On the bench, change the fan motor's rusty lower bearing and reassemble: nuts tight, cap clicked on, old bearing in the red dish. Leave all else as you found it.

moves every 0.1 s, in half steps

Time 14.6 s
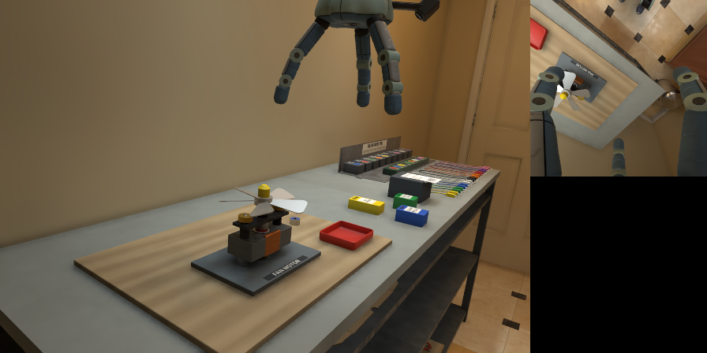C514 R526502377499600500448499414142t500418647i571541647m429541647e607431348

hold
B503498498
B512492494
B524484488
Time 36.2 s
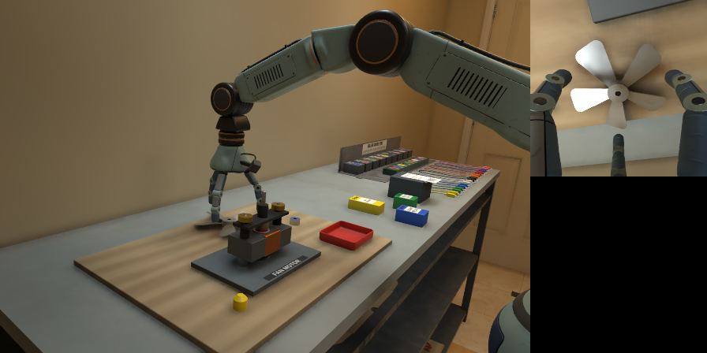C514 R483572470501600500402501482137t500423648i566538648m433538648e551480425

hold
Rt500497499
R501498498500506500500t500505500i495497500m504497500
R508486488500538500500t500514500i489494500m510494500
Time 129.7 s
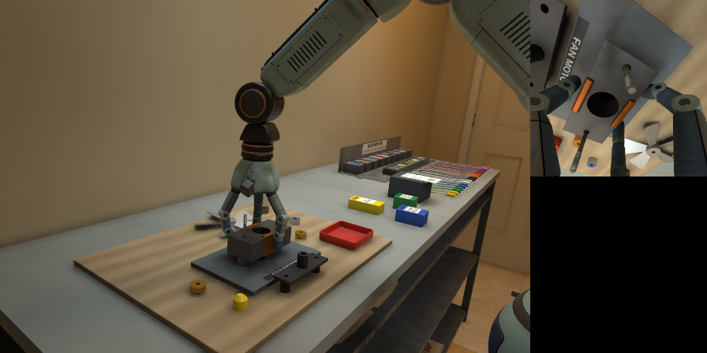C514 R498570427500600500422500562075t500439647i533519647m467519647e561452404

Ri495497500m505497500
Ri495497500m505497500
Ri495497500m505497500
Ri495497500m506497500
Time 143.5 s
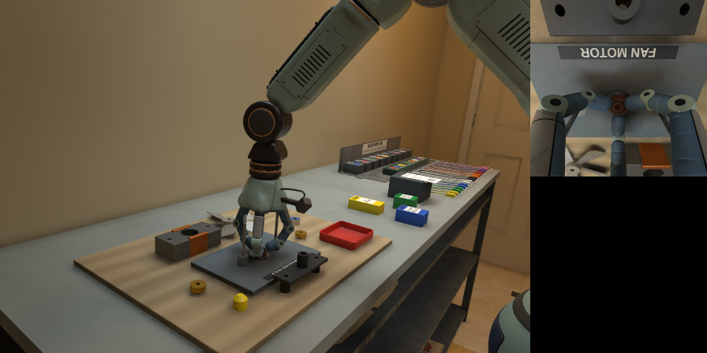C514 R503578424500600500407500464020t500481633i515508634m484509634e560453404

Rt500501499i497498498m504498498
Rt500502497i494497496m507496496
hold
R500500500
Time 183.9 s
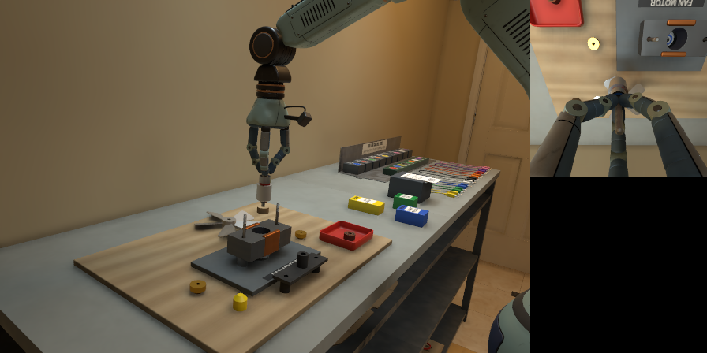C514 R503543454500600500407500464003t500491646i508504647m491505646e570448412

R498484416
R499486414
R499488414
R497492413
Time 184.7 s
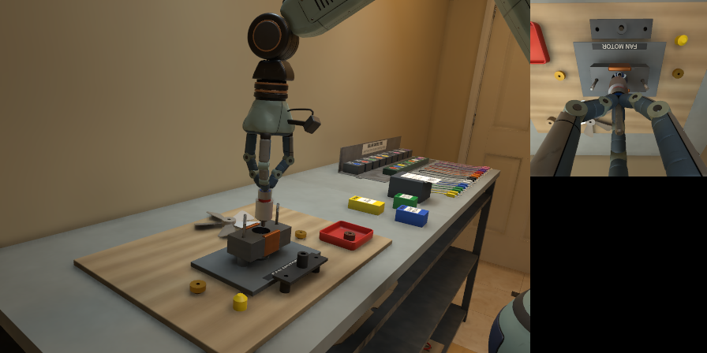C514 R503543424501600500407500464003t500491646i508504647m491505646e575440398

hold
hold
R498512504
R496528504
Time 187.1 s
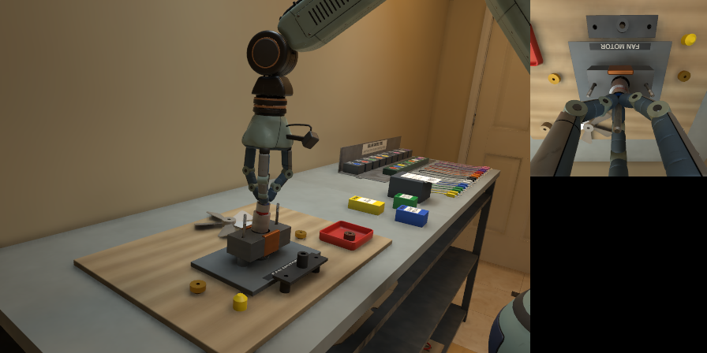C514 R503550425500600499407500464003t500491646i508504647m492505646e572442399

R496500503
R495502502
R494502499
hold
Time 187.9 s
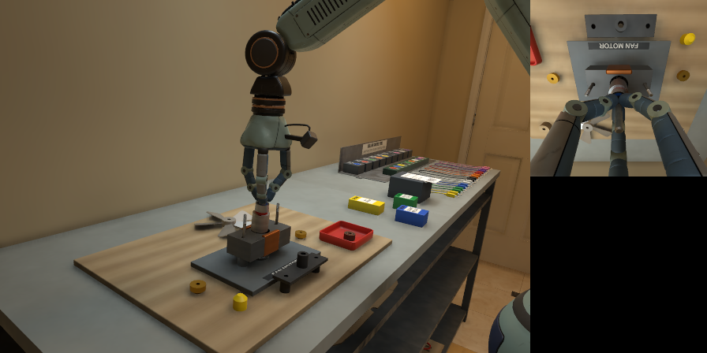C514 R502550424500600499407500464003t500491646i508504647m492505646e572442399

Rt500510495i485491490m512492493
hold
hold
R498518499
R498534499
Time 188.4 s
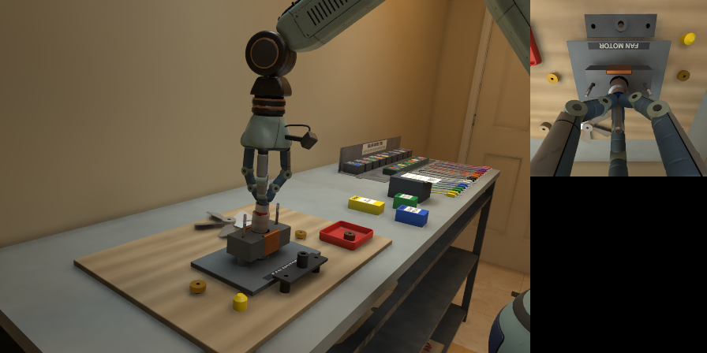C514 R502550424500600499407500464002t500490646i508503646m492503646e572442399

R497538501
R496542504i485494492m512495493
R492540507
hold
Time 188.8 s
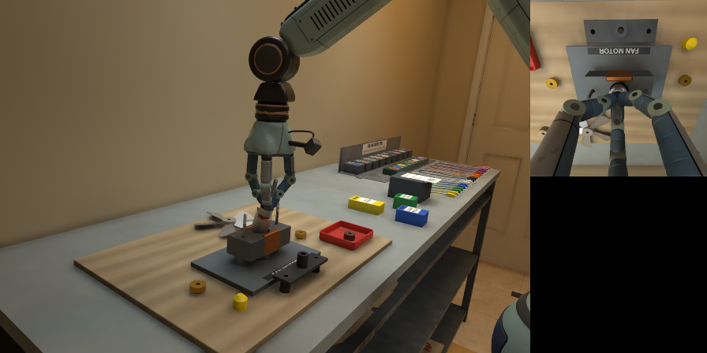C514 R504552423501600500407501464002t500489646i510502646m494502644e571443399

hold
hold
R483532512
hold
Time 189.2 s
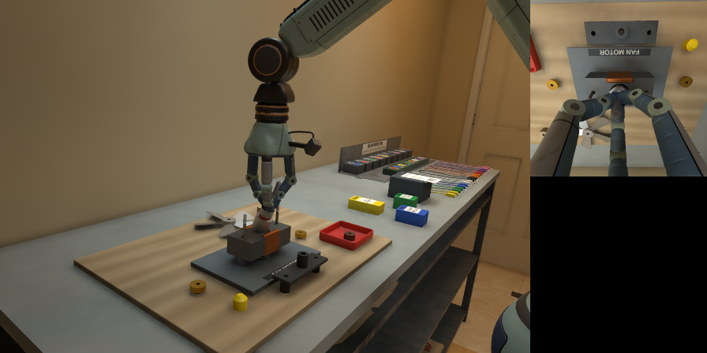C514 R505553423502600500407501464002t500489646i512501646m496501643e571443399

R483524512
R483516512
R484510510
R487506509
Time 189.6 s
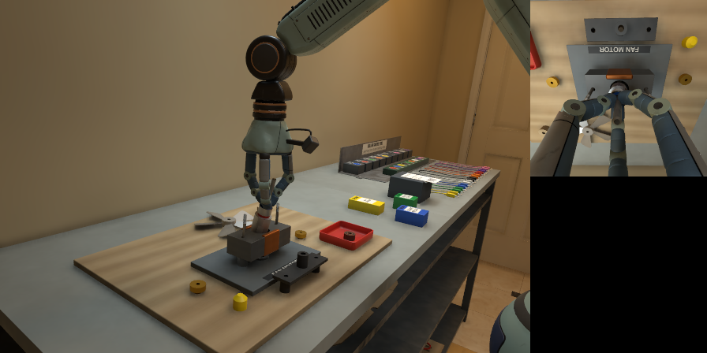C514 R503552423502600499407501464003t500489646i512501646m495501644e571443399

R490504506
R493502505
R496502504
R496500503
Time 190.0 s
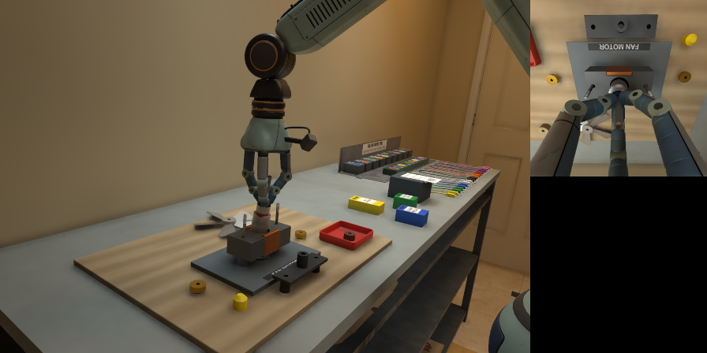C514 R503551424501600499407501464003t500490647i511502647m495502644e571443399

hold
hold
hold
R496502503
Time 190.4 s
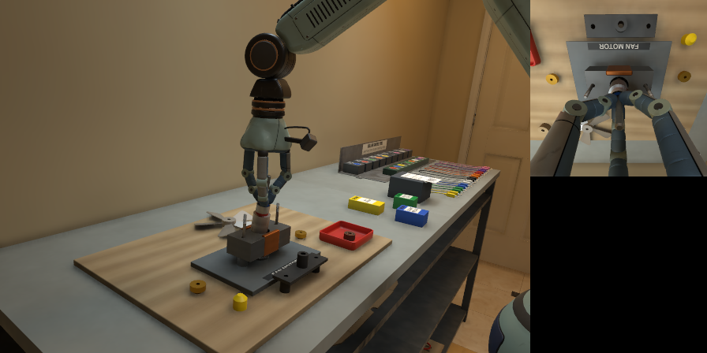C514 R502551424501600499407500464002t500490647i511503647m495503644e571442399

R494500504i483493490m511494493
R494500504
R496500504
R496500504
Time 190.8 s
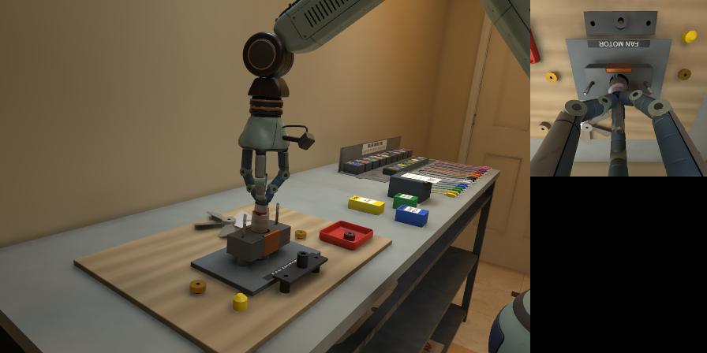C514 R501550425501600499407500464003t500490647i511503647m494503644e571443400

R496500504
R496498503
R497496501
R501492498
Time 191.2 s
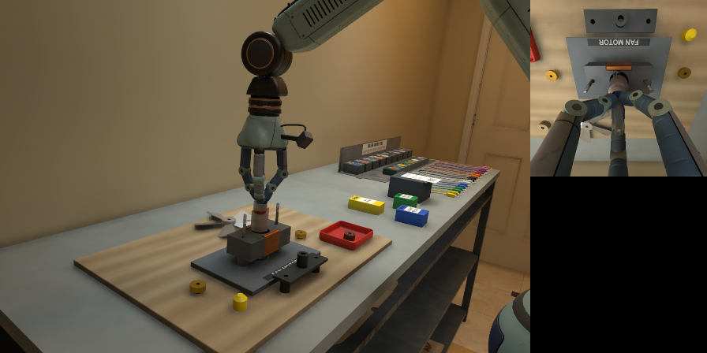C514 R501550425501600499407500464003t500490647i511503647m494503645e571443400

R501488498
Ri484492491m512494492
R500496500
hold
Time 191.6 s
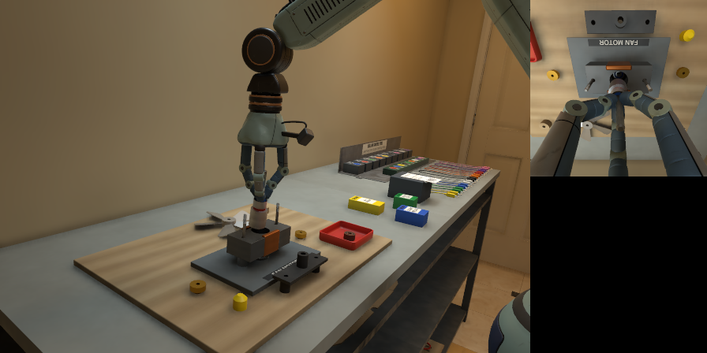C514 R501549425500600499407500464003t500490647i511503647m494503645e571443399

hold
R503498499492500494500
R504498497483500489500i484490491m513495492
R503500499487500491500
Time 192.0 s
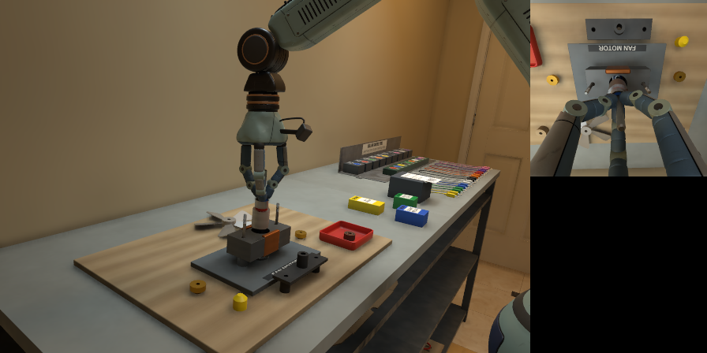C514 R502549425505600492407502464003t500490647i511503647m494503645e570444401

hold
hold
hold
hold
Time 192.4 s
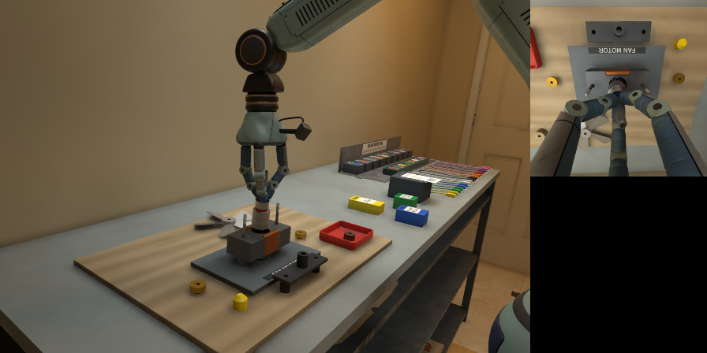C514 R502549425506599492407503463003t500490647i511503648m495503645e569445402

hold
R501498498
R503498495
R503500495
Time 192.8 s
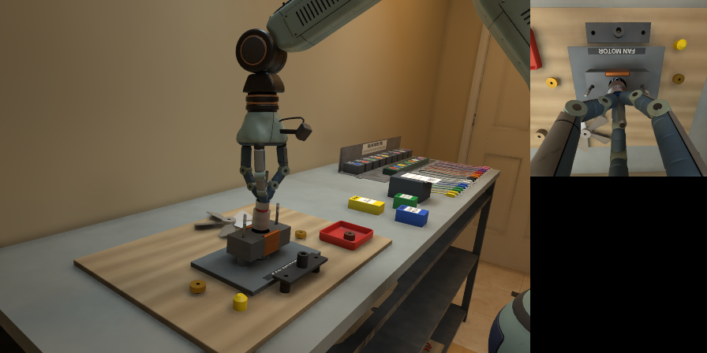C514 R502549424506599492407503464003t500490647i511503648m495503645e569445401

R502500496
R501502498
R500502500
R500504500
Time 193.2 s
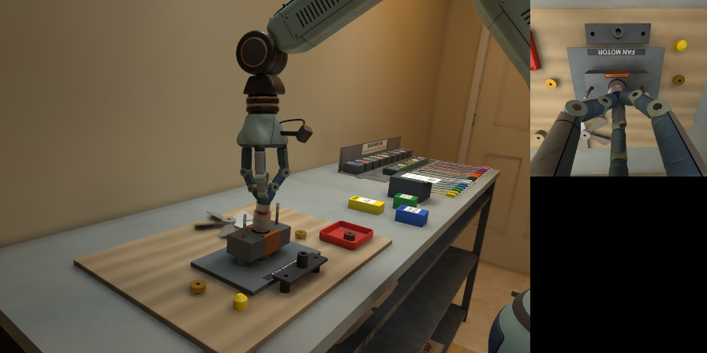C514 R502550424506599492407503464003t500490647i511503648m495503645e569445401

R500506500
R500506500
R500504500
hold
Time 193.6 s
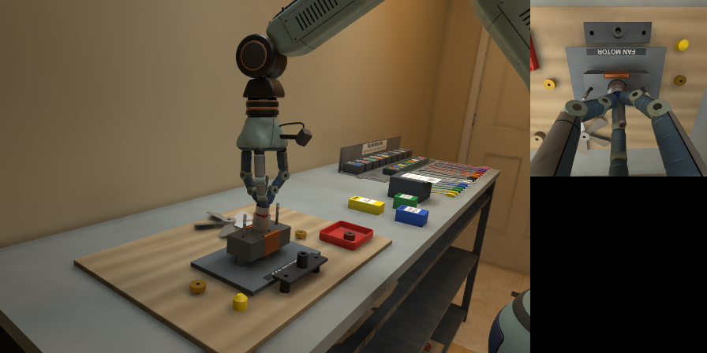C514 R502551424506599492407503464003t500490647i511503648m495503645e568445401

hold
hold
R500502500502500501500t499510495i483490489m512494492
R499506502503500504500
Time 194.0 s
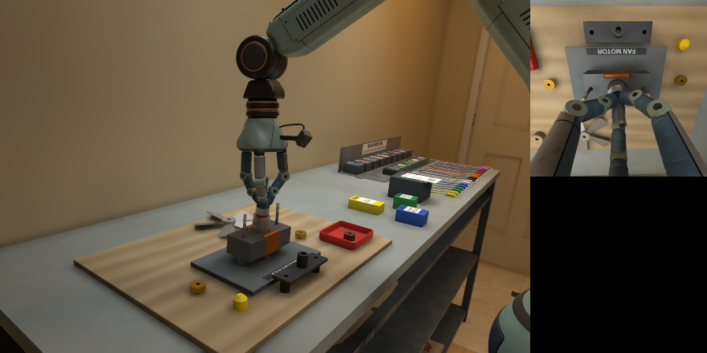C514 R502552424506600492407503464003t500490647i511502648m495503645e568445401

R499506502504500504500
R499506502507500504500
R499506502507500504500
R498508504506500505500
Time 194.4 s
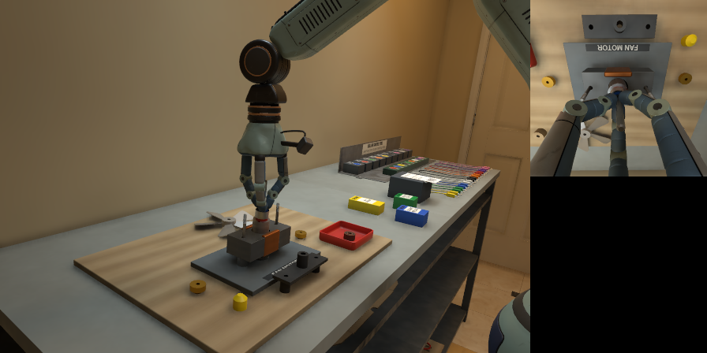C514 R502553424503600496407502464003t500490647i511502647m495503645e569445401

R498506504506500505500
R499506502504500504500
R499504502504500502500
R499502502
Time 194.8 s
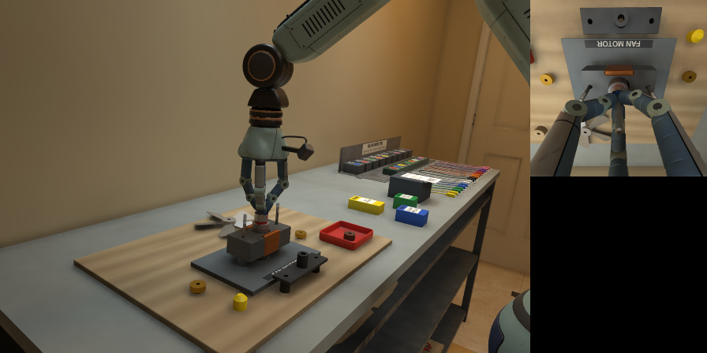C514 R501555425500600500407500464003t500490647i511502647m495503645e569444400

hold
R500500500
hold
hold
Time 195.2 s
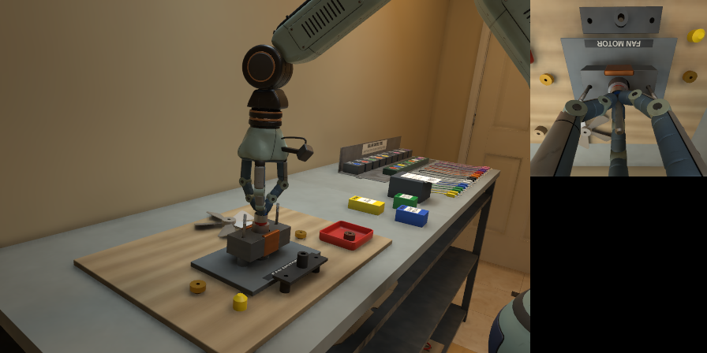C514 R501555425500600500407500464003t500490647i511502647m495503645e569444400

R501498503
R500498504
R500500504
R499502502
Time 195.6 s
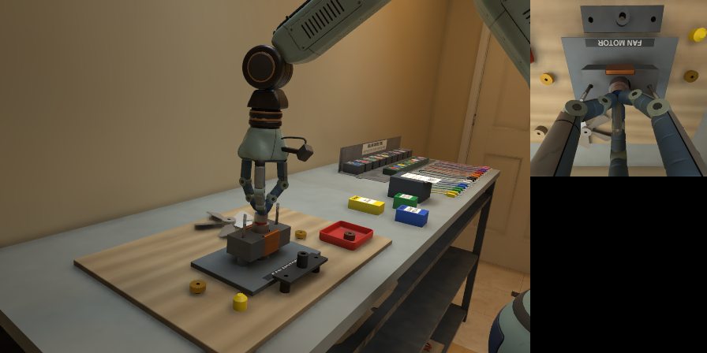C514 R501556426500600500407500464003t500489647i511502647m495503645e569444401

R500504500
R500504500
R500504500
R500504500
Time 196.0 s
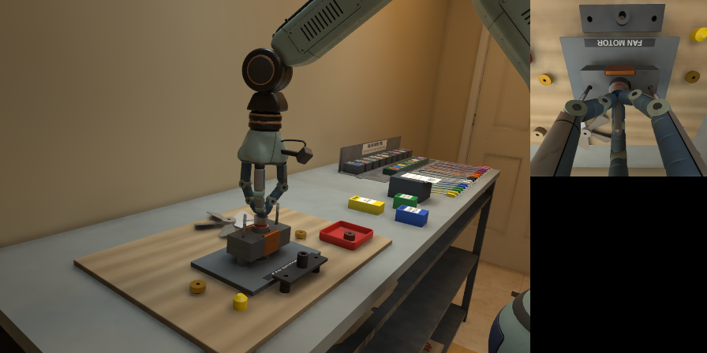C514 R501557426500600500407500464003t500489647i511501647m495503645e569445401

R500504500
hold
hold
hold
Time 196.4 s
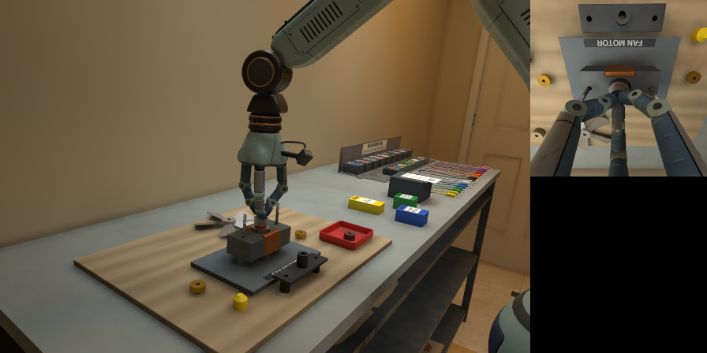C514 R501557425500600500407500464003t500489647i511501647m495503645e568445401

R501500498t499510495i483492490m512493492
R502504496
R500506496
R499508497t499508496i487494493m509495494
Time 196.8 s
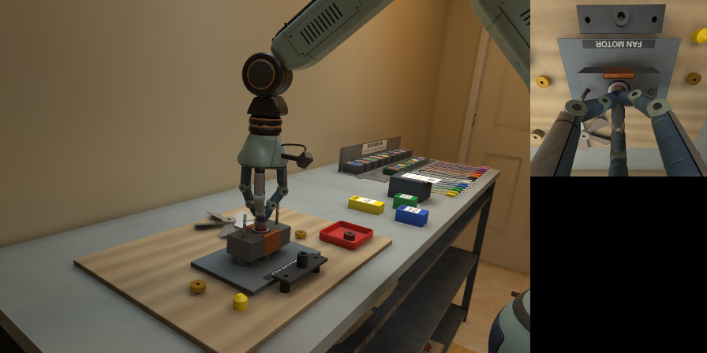C514 R501559425500600500407500464003t500489647i511502647m494502645e568445401

R501504498t500503499i495498498m503498498
Rt500499500i501500500m499501500
Rt500497500i503502500m497502500
Rt500495500i504502500m496503500
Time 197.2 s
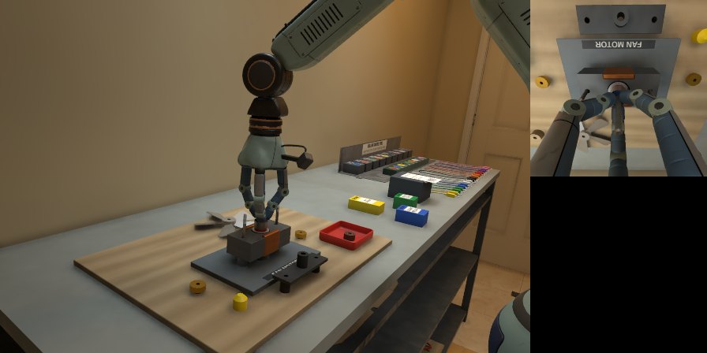C514 R502559425500600500407500464006t500487648i513502647m493503645e568445401

R500502500t500493499i506506499m492505501
Rt500495499i505507499
Rt500498499i504508499
Ri500503500m498502501
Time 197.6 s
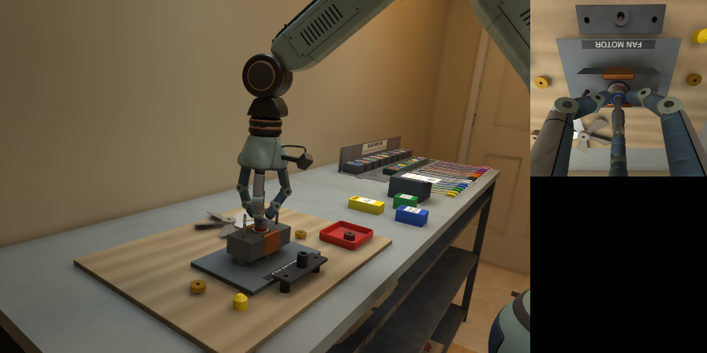C514 R501559425500600500407500464020t500481647i517509646m485508646e568445401

hold
hold
R500478500i498499500
R500454500i499499500
R500440500
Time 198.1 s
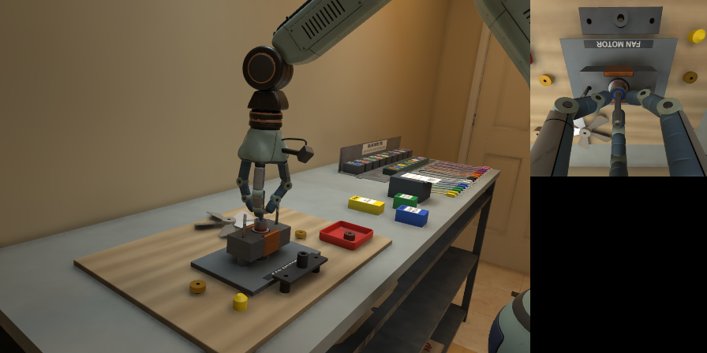C514 R502554425500600500407500464020t500482646i516509646m485509647e570444400

R500438500t500494500i505503500m494503500
R504442497
R511452492
R527468478
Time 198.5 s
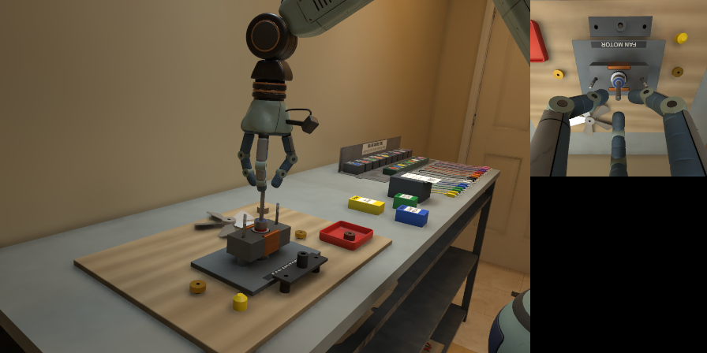C514 R503542424500600500407500464031t500476646i520512646m480511646e575440398

R544492462
R557520448
R565544443
R559564449
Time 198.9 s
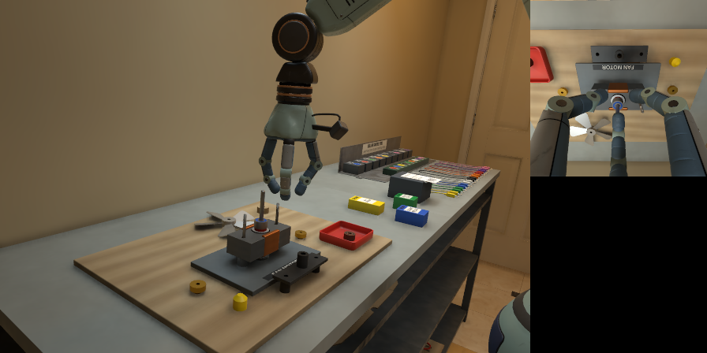C514 R512544416500600500407500464032t500476646i521512646m479512647e584434393

R546576458
R526570475
R512554490
R504528497
